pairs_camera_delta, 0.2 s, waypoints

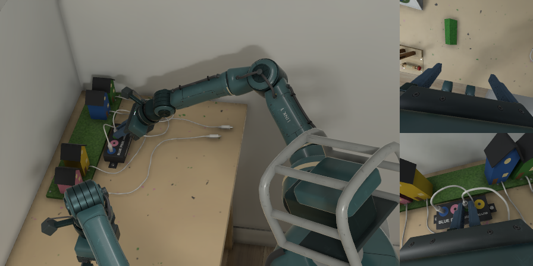R -238 -3 1773, -68 37 63, 18 -75 64, 11. L -201 263 1262, 5 68 73, 16 -73 66, 110. Base. Camera 2134, -5 -68 -73

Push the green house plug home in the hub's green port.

R: position x=+1 y=+0 z=-1 rotation rx=-0.1 ry=+0.1 rz=-0.2 grip=-11 | L: position x=+0 y=+0 z=+0 | base forward=+0 left=+0 turn_left=+0.0
